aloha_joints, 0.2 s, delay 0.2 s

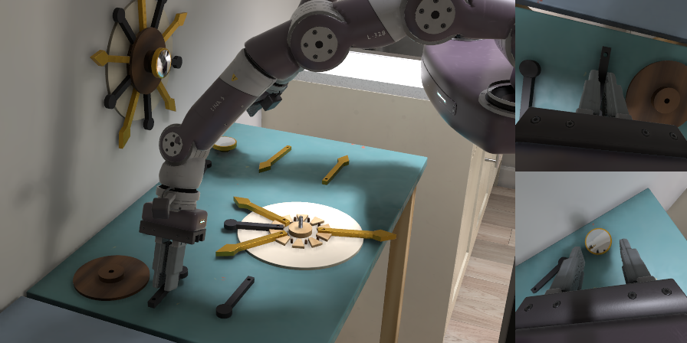R joints 6 15 93 48 67 -25 147, 487 -325 924, 47 -45 -76, -71 -71 -2, 52. L joints -4 77 17 45 -35 39 -82, 607 227 854, 14 34 -93, 92 -39 0, 11. Torso joints 834. Base. Camera 482 1223 1550, -2 -89 -45, -100 2 1
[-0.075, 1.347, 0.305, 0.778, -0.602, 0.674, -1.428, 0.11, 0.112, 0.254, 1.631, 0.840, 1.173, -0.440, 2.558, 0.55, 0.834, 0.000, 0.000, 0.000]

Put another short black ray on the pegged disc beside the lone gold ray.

[-0.160, 0.987, 0.543, 1.081, -0.780, 0.523, -1.257, 0.00, 0.113, 0.254, 1.631, 0.840, 1.173, -0.440, 2.558, 0.55, 0.834, 0.000, 0.000, 0.000]
